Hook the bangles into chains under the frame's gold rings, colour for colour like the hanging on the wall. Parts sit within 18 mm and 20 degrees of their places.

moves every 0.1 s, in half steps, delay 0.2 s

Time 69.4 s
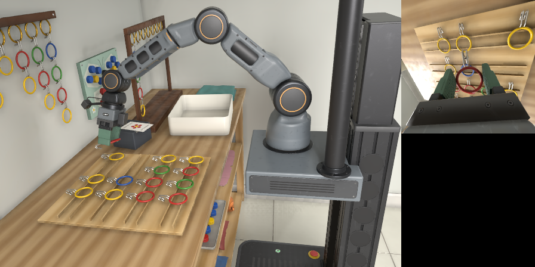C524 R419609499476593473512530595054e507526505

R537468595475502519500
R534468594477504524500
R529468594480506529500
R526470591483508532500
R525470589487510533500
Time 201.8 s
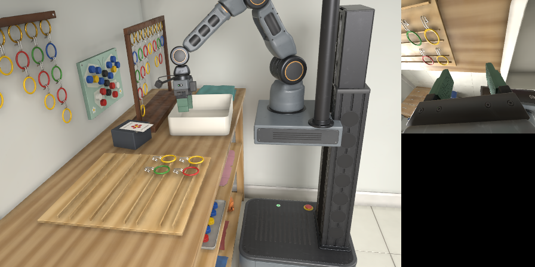C524 R478609543510598481515517597067e541514571

R516542404505502466500
R523548408505502466500
R527550414506500468500
R528550429506500475500
R525546445505500480500
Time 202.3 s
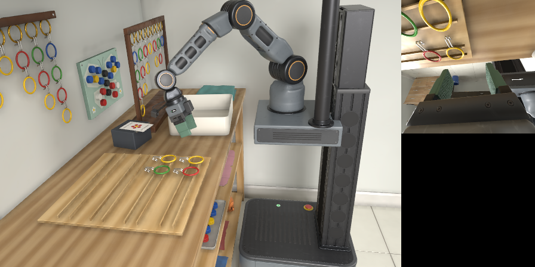C524 R483621517540591488520505598067e527530556

R519538468502500488500
R511528485500500494500
R506514496
hold
hold
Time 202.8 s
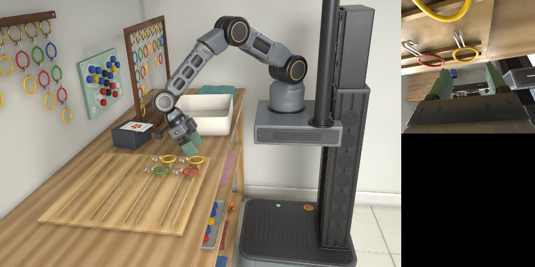C524 R487630509549586490520500598067e523539549

hold
hold
R503514499
R506530500
R507534498
R506530500500500500495
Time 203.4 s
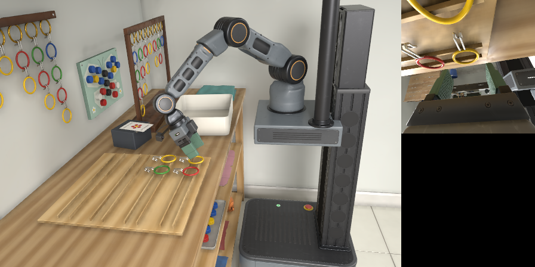C524 R488633508549586490520500598067e522540548

R504524499
R503516499
R502510501
R500504500500500500495
hold
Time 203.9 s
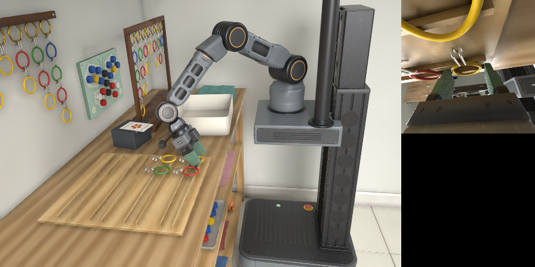C524 R489639508549586490520500598062e521543547

R500500500500500500495
hold
R500500500500500500495
R500496500
R499476502499500502500
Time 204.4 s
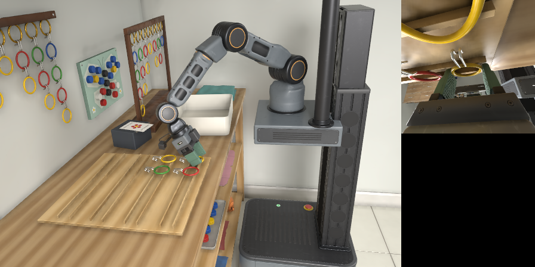C524 R489639508549586490520500598055e521543547

R499454508497500503500
R496438530492502506500
R493432557489504507500
R489440581487506508500
R489452595487508508500
